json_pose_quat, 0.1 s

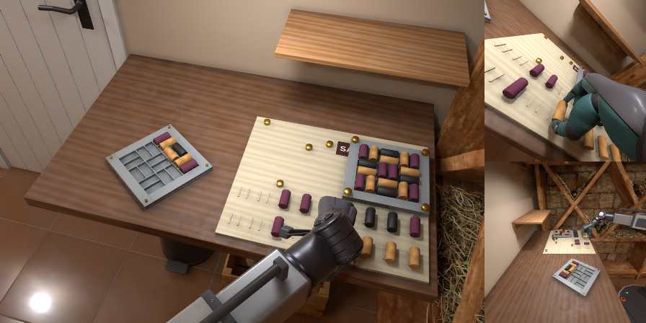R 559 -467 909, 13 -2 -99, 96 -25 13, 20, tips 16 17 122, 15 70 123, 6 33 81, -8 30 73, -16 31 65. Base. Camera 42 -300 1725, 66 1 -75, 1 -100 0
{"arm": {"position": [0.559, -0.467, 0.909], "rotation": [0.047, 0.789, 0.611, 0.044], "gripper": 0.020, "thumb": [0.016, 0.017, 0.122], "index": [0.015, 0.070, 0.123], "middle": [0.006, 0.033, 0.081], "ring": [-0.008, 0.030, 0.073], "little": [-0.016, 0.031, 0.065]}, "base": [0.000, 0.000, 0.000]}

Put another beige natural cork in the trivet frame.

{"arm": {"position": [0.569, -0.444, 0.935], "rotation": [0.040, 0.764, 0.642, 0.039], "gripper": 0.006, "thumb": [0.016, 0.029, 0.120], "index": [0.017, 0.058, 0.121], "middle": [0.006, 0.032, 0.077], "ring": [-0.008, 0.029, 0.069], "little": [-0.015, 0.030, 0.061]}}
